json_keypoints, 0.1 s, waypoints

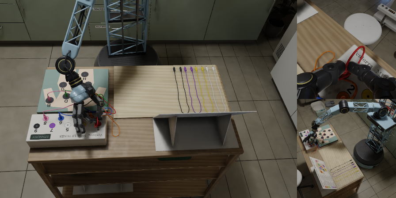R 990 -295 911, 61 37 -70, 56 -82 6, 0, tips 0 -13 176, 30 95 176, 0 10 178, -30 94 176. Base. Camera 1691 -246 1970, -58 16 -80, 19 98 6
{"arm": {"points": [916.9, -339.1, 995.2, 984.5, -286.7, 910.5, 996.0, -303.4, 911.7], "thumb": [0.0, -13.5, 175.5], "index": [30.3, 94.5, 176.2], "middle": [0.0, 10.0, 178.1], "ring": [-30.3, 94.4, 176.1]}, "base": [0.0, 0.0, 0.000]}

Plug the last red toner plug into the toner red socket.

{"arm": {"points": [916.6, -340.1, 983.1, 984.6, -287.0, 899.2, 996.0, -303.3, 900.4], "thumb": [0.0, -2.0, 170.7], "middle": [0.0, -8.9, 169.3], "ring": [-30.3, 94.4, 176.8]}, "base": [0.0, 0.0, 0.001]}
